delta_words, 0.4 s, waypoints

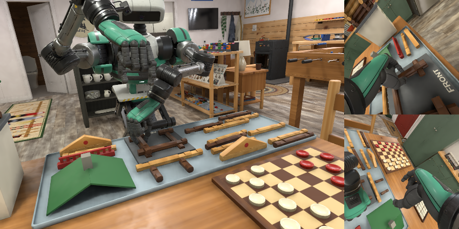R -88 84 528, 0 100 0, 85 0 -52, 42, tips 15 8 125, 15 86 126, 6 44 74, -10 40 66, -22 39 59. L -118 297 651, -1 100 -2, 91 1 42, 6, tips 15 -32 124, 15 -61 125, 7 -45 63, -10 -43 56, -22 -42 51. Base. Camera 340, -2 32 95, 100 6 0

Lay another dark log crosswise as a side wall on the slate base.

R right 0 close 15t500511500i500488500m500500499r500500500l500500499 L up 1 near 1 open 1t500501500i500499500m500500500r500501501l501501501 B500500500
